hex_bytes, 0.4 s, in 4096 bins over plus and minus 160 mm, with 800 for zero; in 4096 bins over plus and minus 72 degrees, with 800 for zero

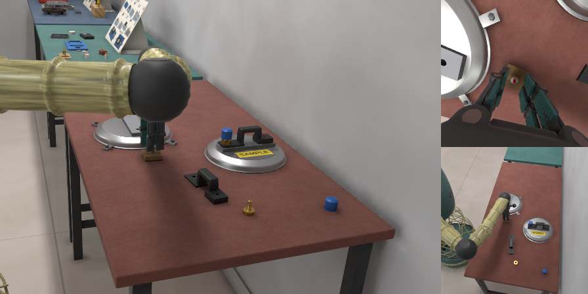R -154 555 1333, 0 100 0, 49 0 -87, 32. Camera 605, 3 39 92, 100 -7 0

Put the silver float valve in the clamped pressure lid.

7FE7FB8AD800800800B74
